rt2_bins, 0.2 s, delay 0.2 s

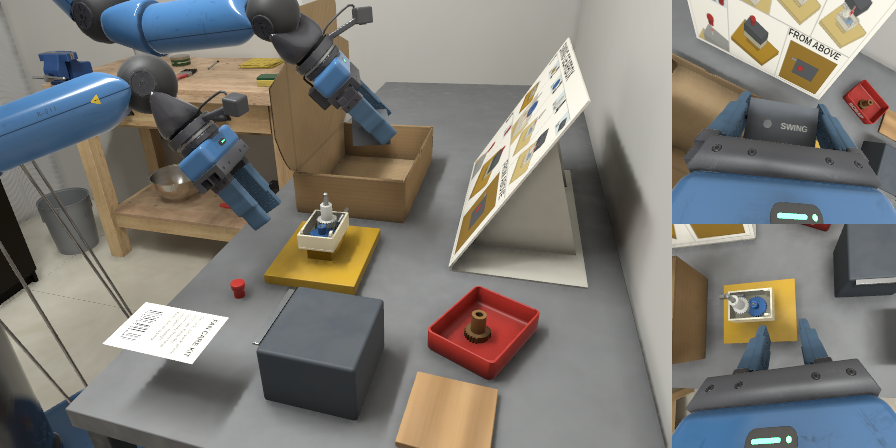R 451 -284 118, 53 -28 -80, -46 -89 0, 42. L 658 -220 196, 64 -20 -74, -31 -95 0, 87. Base. Camera 376 -938 447, 23 84 -48, 95 -29 -6

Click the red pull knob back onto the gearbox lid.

0 113 124 116 127 129 121 141 98 114 118 129 127 110 45 128 128 128
